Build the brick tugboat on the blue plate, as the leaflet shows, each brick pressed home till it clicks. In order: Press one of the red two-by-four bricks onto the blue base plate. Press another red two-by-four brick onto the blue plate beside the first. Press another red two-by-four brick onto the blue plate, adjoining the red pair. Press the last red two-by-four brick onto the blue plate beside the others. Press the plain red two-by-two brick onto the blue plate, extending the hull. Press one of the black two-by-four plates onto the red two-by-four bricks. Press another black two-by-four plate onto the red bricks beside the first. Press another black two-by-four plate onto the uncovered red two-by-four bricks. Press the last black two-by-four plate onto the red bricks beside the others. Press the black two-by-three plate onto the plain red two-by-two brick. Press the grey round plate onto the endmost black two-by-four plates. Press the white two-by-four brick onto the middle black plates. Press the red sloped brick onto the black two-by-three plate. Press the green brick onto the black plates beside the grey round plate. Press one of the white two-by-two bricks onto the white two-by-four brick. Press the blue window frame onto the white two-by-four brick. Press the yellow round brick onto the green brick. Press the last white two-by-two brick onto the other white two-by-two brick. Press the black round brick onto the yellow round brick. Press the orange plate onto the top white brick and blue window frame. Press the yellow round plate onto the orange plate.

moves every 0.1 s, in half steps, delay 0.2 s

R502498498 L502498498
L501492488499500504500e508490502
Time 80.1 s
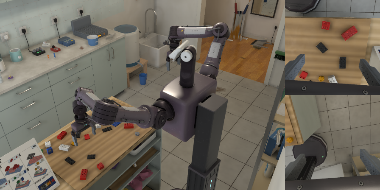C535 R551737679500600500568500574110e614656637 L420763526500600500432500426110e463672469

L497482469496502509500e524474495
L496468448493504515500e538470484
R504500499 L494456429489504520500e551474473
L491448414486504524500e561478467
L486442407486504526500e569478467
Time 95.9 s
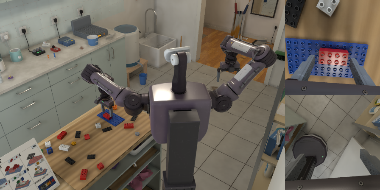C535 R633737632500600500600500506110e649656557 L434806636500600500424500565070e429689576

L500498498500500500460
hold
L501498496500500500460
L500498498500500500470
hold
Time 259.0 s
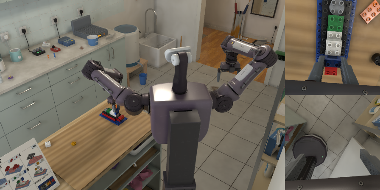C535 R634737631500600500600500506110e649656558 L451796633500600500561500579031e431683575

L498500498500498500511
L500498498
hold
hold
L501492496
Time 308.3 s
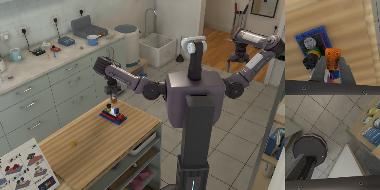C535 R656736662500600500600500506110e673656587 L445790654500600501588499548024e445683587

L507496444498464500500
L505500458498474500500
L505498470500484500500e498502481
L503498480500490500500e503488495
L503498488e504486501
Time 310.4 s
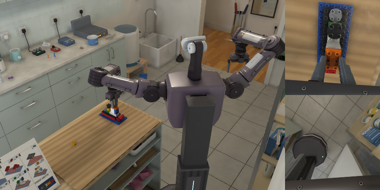C535 R656737662500600500600500506110e673656588 L448789636500600500560500580024e439690569

hold
L497500495
L499500494
hold
L501500494
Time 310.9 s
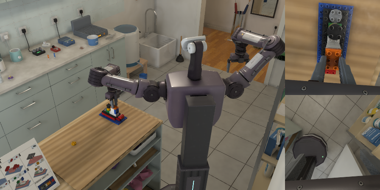C535 R656737662500600500600500506110e673656588 L447790637500600500560500580024e439690569

L503500495
L503506495
L501512496
L501518496
L501524496
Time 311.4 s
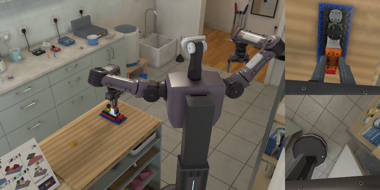C535 R656737662500600500600500506110e673656588 L447790636500600500560500580024e438690569

L501522496
hold
hold
L501508496500500498510
L501500496500500500511
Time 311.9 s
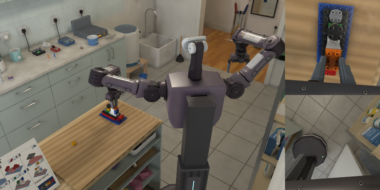C535 R657737661500600500600500506110e672656588 L447791636499600500560500580024e438691570

L501498496
hold
hold
hold
hold
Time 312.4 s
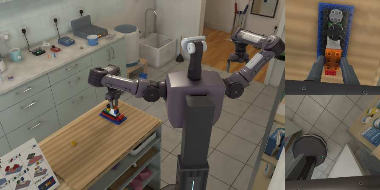C535 R656737662500600500600500506110e672656588 L447791636500600500560500580035e438691569

L501494496
L496476491500498500500
L489460483500496500505
L470468462500492500500e514456473
L449486437500486500500e522442460
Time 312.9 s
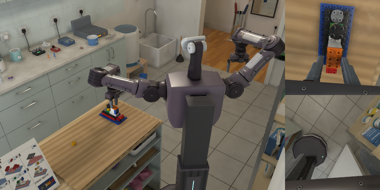C535 R656737662500600500600500506110e673656588 L447788636500600500559500581035e439690568

L432504421500482500500e521452453
L424518413500480500500
L419526408500480500500
L419528408500480500500
L419528408500478500500
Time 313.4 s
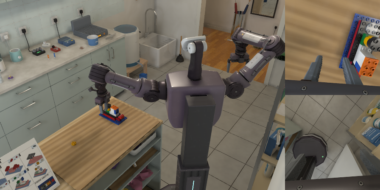C535 R656737662500600500600500506110e673656588 L430787617500600500546500589040e444678556

L419526408500478500500
L421526408500478500500
L421526408500480502500
L424526411500480502500
L427524416500480500500
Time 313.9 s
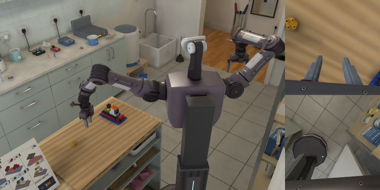C535 R656737662500600500600500506110e672656588 L407795592500600500527500596040e446675550

L436520428500484500500
L450516441500486502500
L466510459500490502500
L480504473500494502500
L491502486
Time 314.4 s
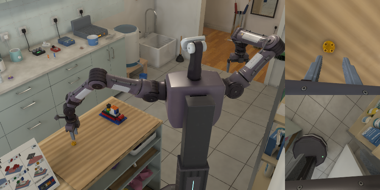C535 R656736662500600500600500506110e672656588 L390801573500600500512500599040e444680549

hold
L501498496500500500500
hold
L502498498
L502512502
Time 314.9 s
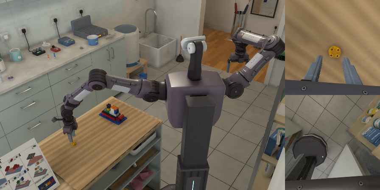C535 R656737662500600500600500506110e672656588 L387802569500600500509500600040e443682549

L501532506
L501542506
L502538502
L502526498
L504516499500500500460
